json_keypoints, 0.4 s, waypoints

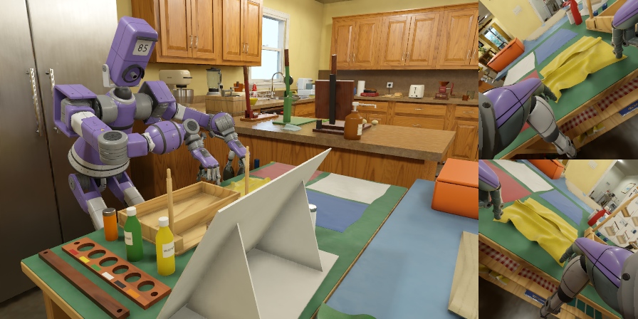R 533 78 17, -6 0 -100, 100 -1 -6, 66, tips 15 -12 123, 13 93 126, 7 44 74, -10 40 66. L 530 263 16, -6 0 -100, -100 0 6, 68, tips 15 12 123, 15 -99 125, 6 -44 75, -10 -40 66. Base. Camera 1345 -767 424, -60 76 -26, 78 62 1
{"right": {"points": [539.9, 77.5, 136.5, 490.4, 78.1, 19.1, 576.1, 77.1, 14.3], "thumb": [15.0, -12.5, 122.6], "index": [12.9, 93.1, 126.4], "middle": [6.5, 43.6, 73.9], "ring": [-10.1, 39.8, 65.7]}, "left": {"points": [537.1, 262.9, 135.8, 486.0, 263.4, 18.6, 574.4, 263.4, 13.4], "thumb": [15.3, 12.0, 122.8], "index": [15.3, -99.0, 125.3], "middle": [6.1, -43.9, 74.6], "ring": [-10.1, -39.9, 65.8]}, "base": [0.0, 0.0, 0.000]}

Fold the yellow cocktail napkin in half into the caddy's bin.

{"right": {"points": [545.0, 82.9, 132.4, 493.1, 83.3, 15.9, 579.6, 83.1, 9.6], "thumb": [14.4, -13.2, 122.6], "index": [18.4, 95.2, 126.6], "middle": [6.6, 43.6, 73.1], "ring": [-10.1, 39.8, 65.8]}, "left": {"points": [538.1, 262.9, 131.7, 486.5, 263.3, 15.2, 571.6, 263.1, 8.8], "thumb": [15.3, 12.4, 123.5], "index": [16.4, -92.8, 126.6], "middle": [6.0, -43.9, 74.5], "ring": [-10.0, -39.9, 65.8]}, "base": [0.0, 0.1, 0.000]}
